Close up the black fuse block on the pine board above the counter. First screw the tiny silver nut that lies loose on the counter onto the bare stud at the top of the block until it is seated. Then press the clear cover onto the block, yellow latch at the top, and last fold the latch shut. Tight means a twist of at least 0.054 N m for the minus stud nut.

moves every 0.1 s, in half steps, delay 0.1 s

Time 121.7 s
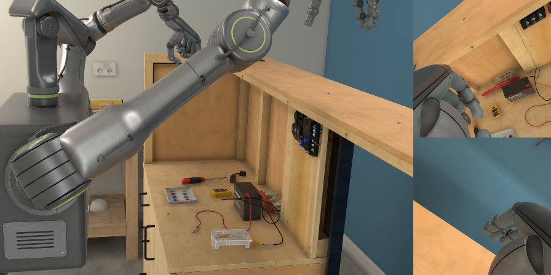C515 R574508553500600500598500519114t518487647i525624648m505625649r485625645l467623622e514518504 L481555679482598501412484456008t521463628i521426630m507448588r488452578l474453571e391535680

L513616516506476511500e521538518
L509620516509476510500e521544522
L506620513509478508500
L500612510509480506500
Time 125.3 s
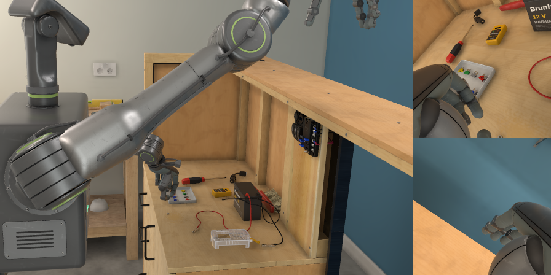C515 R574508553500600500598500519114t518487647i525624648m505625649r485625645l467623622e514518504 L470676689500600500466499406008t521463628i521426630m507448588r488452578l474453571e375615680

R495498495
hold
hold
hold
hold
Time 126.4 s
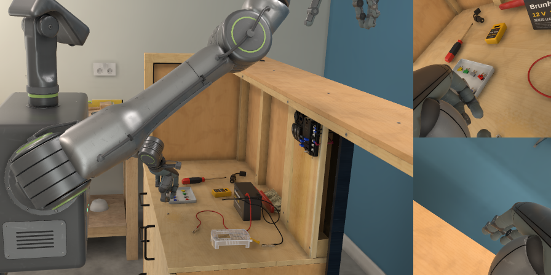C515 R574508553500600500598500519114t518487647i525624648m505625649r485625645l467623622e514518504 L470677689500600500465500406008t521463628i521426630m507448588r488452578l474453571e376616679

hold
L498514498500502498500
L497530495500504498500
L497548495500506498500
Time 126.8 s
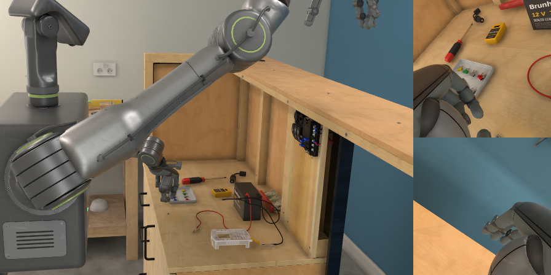C515 R574508553500600500598500519114t518487647i525624648m505625649r485625645l467623622e514518504 L470678689500600500465500406008t521463628i521426630m507448588r488452578l474453571e375618678

L495554495502506500500
L496550497
L496540497
L498530502
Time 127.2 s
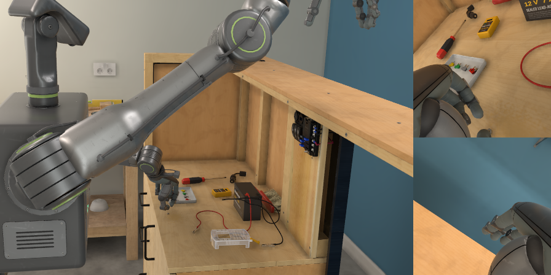C515 R574508553500600500598500519114t518487647i525624648m505625649r485625645l467623622e514518504 L470686689500600500462500407008t521463628i521426630m507448588r488452578l474453571e373628673

L498522502
L498514502
hold
hold
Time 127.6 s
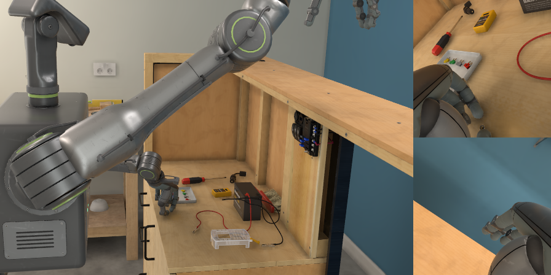C515 R574508553500600500598500519114t518487647i525624648m505625649r485625645l467623622e514518504 L470690689500600500462500407008t521463628i521426630m507448588r488452578l474453571e373631671

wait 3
L498498498
L498500500
L498502500
L498502502
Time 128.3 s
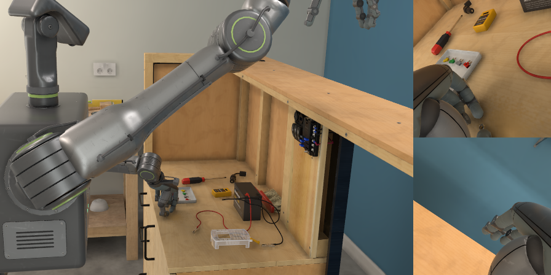C515 R574508553500600500598500519114t518487647i525624648m505625649r485625645l467623622e514518504 L470691689500600500462500407008t521463628i521426630m507448588r488452578l474453571e373631671

L498502502i499499500
L498496498
hold
hold
hold
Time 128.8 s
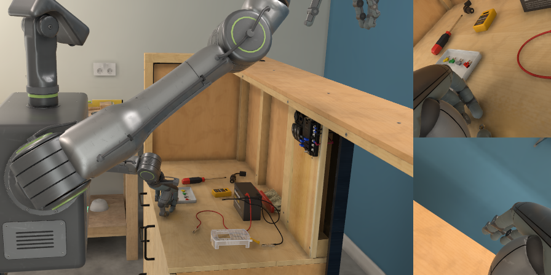C515 R574508553500600500598500519114t518487647i525624648m505625649r485625645l467623622e514518504 L470691690500600500462500407008t521463628i521426629m507448588r488452578l474453571e373631671

hold
Li500499501
L498498498
L498500500i500499500
L498502500i500500499
hold
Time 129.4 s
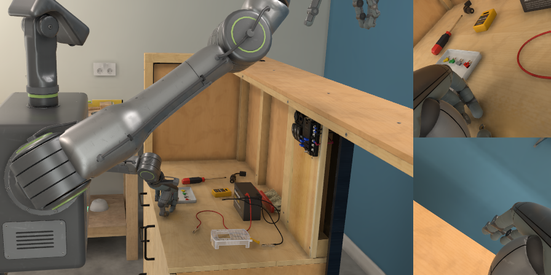C515 R574508553500600500598500519114t518487647i525624648m505625649r485625645l467623622e514518504 L470691690500600500462500407008t521463628i521425629m507448588r488452578l474453571e373631671

L496502499
L498498498i500500501
Li499500501
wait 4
L499496496
L499494494i500499501
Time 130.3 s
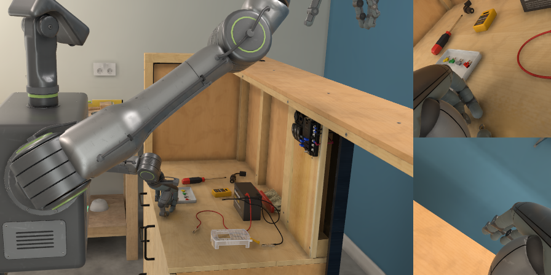C515 R574508553500600500598500519114t518487647i525624648m505625649r485625645l467623622e514518504 L470691690500600501462501407008t521463628i521426629m507448588r488452578l474453571e373631671

hold
L499494496
hold
hold
hold
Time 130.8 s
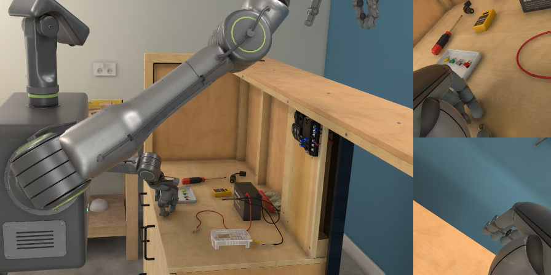C515 R574508553500600500598500519114t518487647i525624648m505625649r485625645l467623622e514518504 L470690689500600500462500407009t521463628i521425630m507448588r488452578l474453571e373631671

L498500498i500501500
L498502498
hold
hold
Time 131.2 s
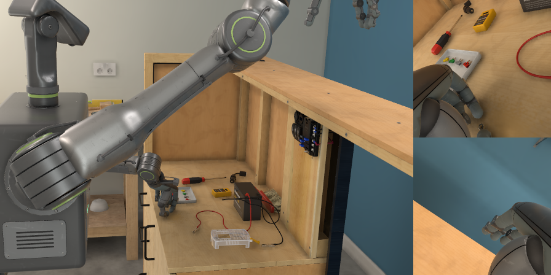C515 R574508553500600500598500519114t518487647i525624648m505625649r485625645l467623622e514518504 L470691689500600501462501407008t521463628i521426630m507448588r488452578l474453571e373632671

Lt500499500i500502500
Lt500496500i501505500
hold
Lt500496500i501505500
Lt500497500i500505500
Li500505500
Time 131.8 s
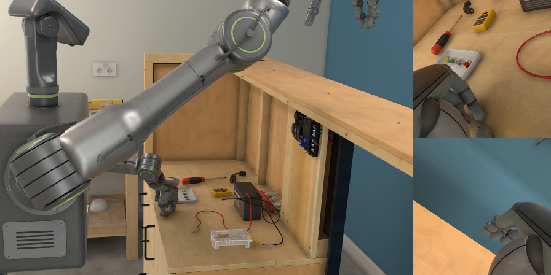C515 R574508553500600500598500519114t518487647i525624648m505625649r485625645l467623622e514518504 L470691689500600500462500407001t521459628i522431630m507448588r488452578l474453571e373632671

Lt500497500i500505500
Lt500496500i501505500
Lt500496500
Lt500499499i500501499
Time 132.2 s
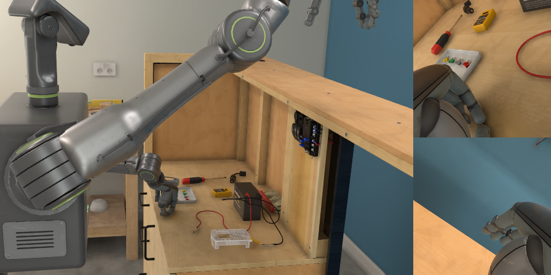C515 R574508553500600500598500519114t518487647i525624648m505625649r485625645l467623622e514518504 L470691689500600500462500407000t521457629i523435630m507448588r488452578l474453571e373632671

Lt500497497i500503497m500500497r500500497l501500497
Lm500500496r500500496
Lt500495498i500505498
Lm500500496r500500497l501499497
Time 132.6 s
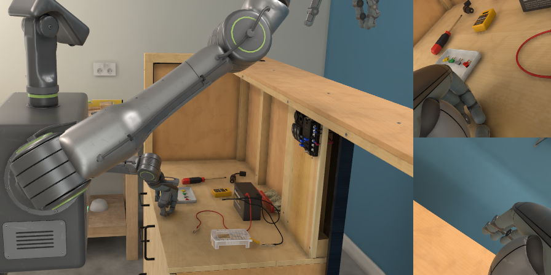C515 R574508553500600500598500519114t518487647i525624648m505625649r485625645l467623622e514518504 L470691689500600500462500407000t521457628i522435629m508448585r488452576l475453568e373632671

L498500498m500500496r500500497l501499497
hold
L498500500i501505498m500500496r500499497l500500497
hold
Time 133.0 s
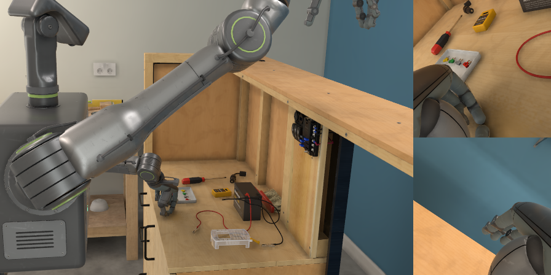C515 R574508552500600500598500519114t518487647i525624648m505625649r485625645l467623622e514518504 L470691689500600501462501407000t520457628i522435630m508448581r488452572l475452565e373632671

hold
Lm500499498r500499498l500499499
hold
hold
L498490498t501495498r499498499l500499499
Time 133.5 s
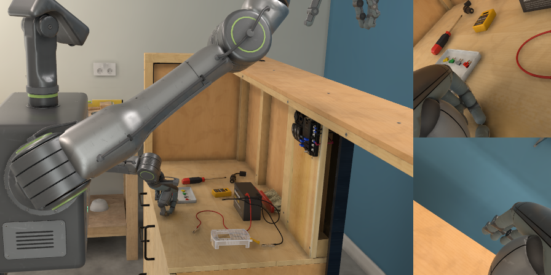C515 R574508552500600500598500519114t518487647i525624648m505625649r485625645l467623622e514518504 L470691689500600500462500407000t521457628i522436630m508447577r488451569l474452563e373632671

L498484498
L498478498
L498474498
L498472498
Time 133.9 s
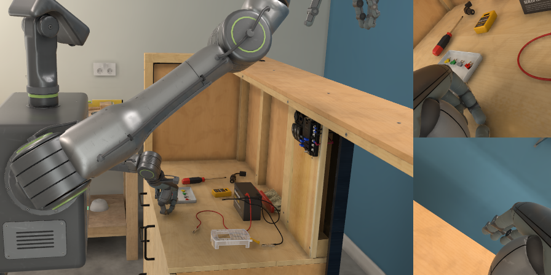C515 R574508553500600500598500519114t518487647i525624648m505625649r485625645l467623622e514518504 L470689689500600500462500407000t521457628i522436630m508447577r488449569l474451562e373630672

L498472498
hold
hold
L498494498
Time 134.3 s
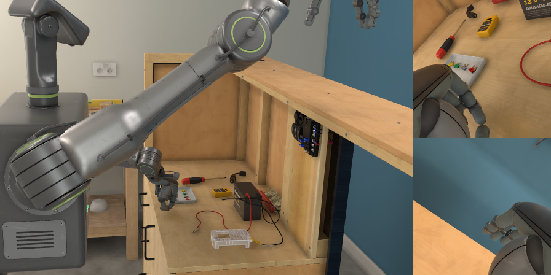C515 R574508553500600500598500519114t518487647i525624648m505625649r485625645l467623622e514518504 L470685689500600500462500407000t521457628i522436630m508447577r488449569l474451562e373625674

hold
hold
L508480503
L520460512
L539430521
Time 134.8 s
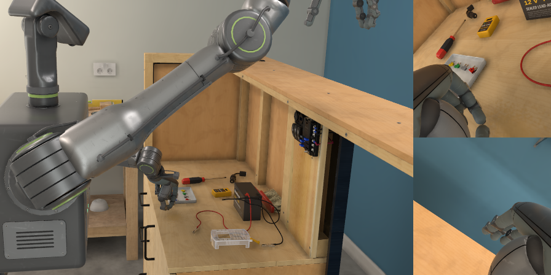C515 R574508553500600500598500519114t518487647i525624648m505625649r485625645l467623622e514518504 L470684689500600500462500407000t521457628i522436630m508447577r488449569l474451562e374623676

L555408525500500498500
L566390519499500492500
L572382506498498486500
L574382482498496477500
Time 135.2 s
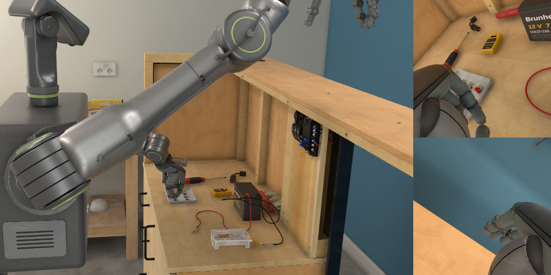C515 R574508553500600500598500519114t518487647i525624648m505625649r485625645l467623622e514518504 L479670693502600500462501407000t521457628i522436630m508447577r488449569l474451562e383611683

L575386462497492469500
L573394441498490461500
L573400429497490457500
L572406423498490453500
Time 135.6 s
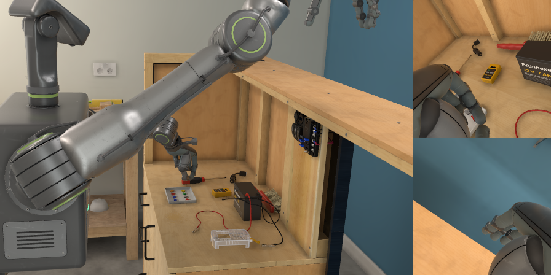C515 R574508553500600500598500519114t518487647i525624648m505625649r485625645l467623622e514518504 L492652687519598500467506406000t521457628i522436630m508447577r488449569l474451562e390606686

L571410419496490453500
L571410417496488451500
L571412415496488451500
L573412415496488451500
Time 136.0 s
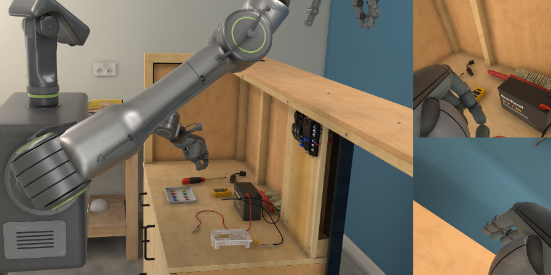C515 R574508553500600500598500519114t518487647i525624648m505625649r485625645l467623622e514518504 L505637675544590500475512404000t521457628i522436630m508447577r488449569l474451562e401616684

L573412415496488451500
L573412415496488451500
L573412415498488451500
L573414417498488453500
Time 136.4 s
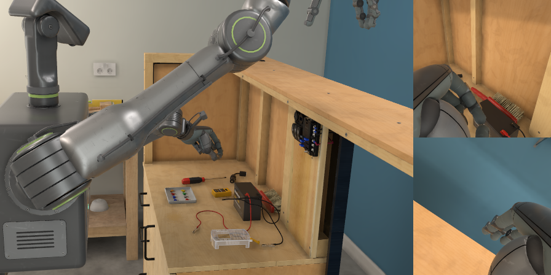C515 R574508553500600500598500519114t518487647i525624648m505625649r485625645l467623622e514518504 L517625664563577502484515402000t521457628i522436630m508447577r488449569l474451562e416630677

L571416417498490453500
L571418417498490453500
L571418417498488453500
L573418417498488453500
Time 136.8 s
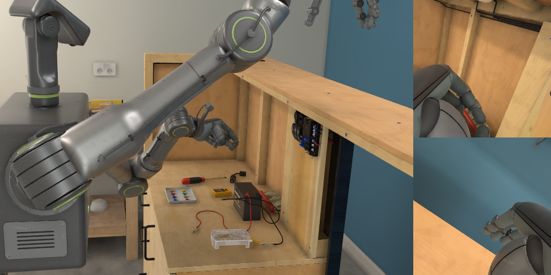C515 R574508553500600500598500519114t518487647i525624648m505625649r485625645l467623622e514518504 L529610651581559505494517402000t521457628i522436630m508447577r488449569l474451562e441648658

L573418417498488453500
L573422419498488455500
L572428421498488455500
L571436427497488457500
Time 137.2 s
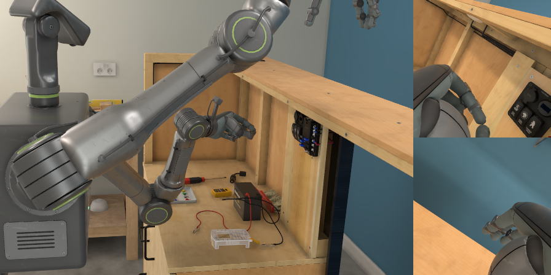C515 R574508552500600500598500519114t518487647i525624648m505625649r485625645l467623622e513518504 L543595637594534510505515401000t521457628i522436630m508447577r488449569l474451562e467659622

L570444433499490459500
L569454439498490463500
L566464444500492465500
L561472452499492471500t501496498i501505496
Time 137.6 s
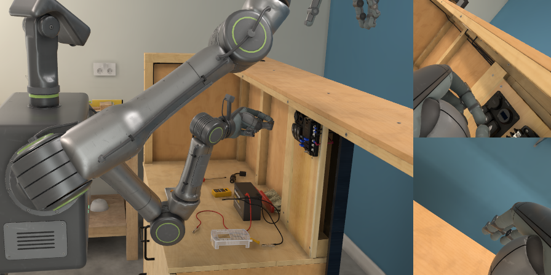C515 R574508552500600500598500519114t518487647i525624648m505625649r485625645l467623622e513518504 L555585627598513515513511402000t521457628i522436630m508447577r488449569l474451562e475661598

L554480458500494476500
L537486472501496482500
hold
L505496493
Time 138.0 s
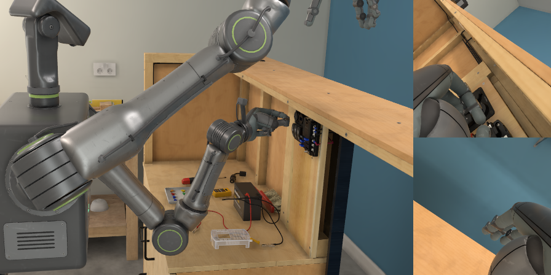C515 R574508552500600500598500519114t518487647i525624648m505625649r485625645l467623622e513518504 L564581622598501518518509402000t521458629i522437629m508447577r488449569l474451562e477660587

hold
hold
hold
hold
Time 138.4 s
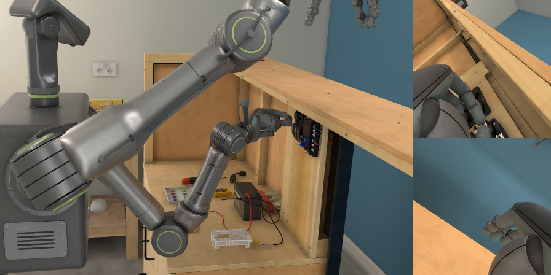C515 R574508553500600500598500519114t518487647i525624648m505625649r485625645l467623622e513518504 L564581621598499518518509402000t521458629i523437629m508447577r488449569l474451562e477661587

L514498500
L530498505
L545498508500498502500t500495498i501503499
L551500511
L545500508
